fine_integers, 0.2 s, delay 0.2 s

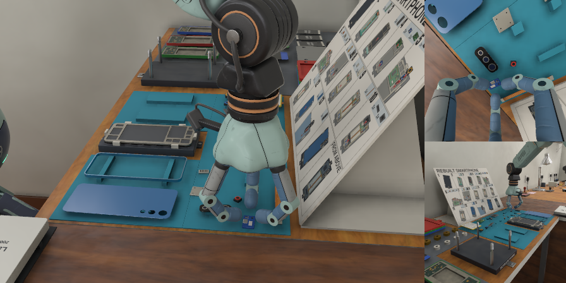R 545 -251 11, 1 -1 -100, 88 47 0, 23, tips 0 -19 133, 17 10 133, -16 10 132. Base. Camera 559 -768 399, -11 87 -47, 99 12 0
54535,-25115,1065,16142,26857,-20,2282,0,-1940,13278,1728,1006,13308,-1613,974,13225,0,0,0

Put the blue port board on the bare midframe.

54536,-25026,326,16148,26854,-14,2296,0,-1933,13278,1783,1005,13354,-1633,995,13240,10,-2,0
